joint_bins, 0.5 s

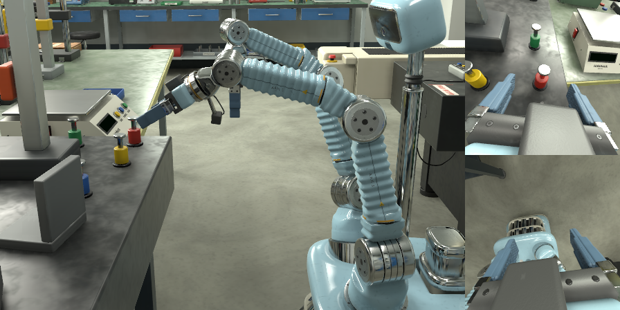R joints -19 12 8 60 -22 115 19, 424 -203 9, 0 0 -100, 0 -100 0, 94. L joints 102 -26 103 70 14 46 -9, 615 117 76, 84 -15 -52, -17 -99 1, 94. Torso joints 137. Camera 378 1406 423, 3 -94 -33, -100 -3 -1

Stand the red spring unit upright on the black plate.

128 128 128 128 128 128 128 255 100 136 107 116 115 152 137 255 128
